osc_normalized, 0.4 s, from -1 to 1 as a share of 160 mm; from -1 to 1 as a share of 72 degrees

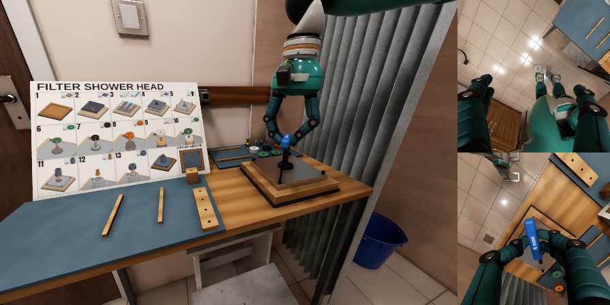R 276 -414 151, 1 2 -100, 100 9 1, 10, tips 0 -14 145, 12 12 146, -12 16 146. L 342 184 389, 0 0 -100, 0 -100 0, 126, tips 0 75 145, 12 -74 147, -12 -74 147. Base. Head -52 22. Camera 165 -72 252, 58 -73 -37, -78 -62 0

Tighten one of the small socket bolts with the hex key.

[-0.014, 0.015, -0.002, 0.007, 0.005, -0.653, 1.00, 0.000, 0.000, 0.000, 0.000, 0.007, 0.000, 0.000, -0.007, -0.001, 0.000, 0.000, 0.000, 0.000, 0.000, 0.000, -1.00, 0.000, 0.000, 0.000, 0.000, 0.000, 0.000, 0.000, 0.000, 0.000, 0.000, 0.000, 0.000, 0.000, 0.000]
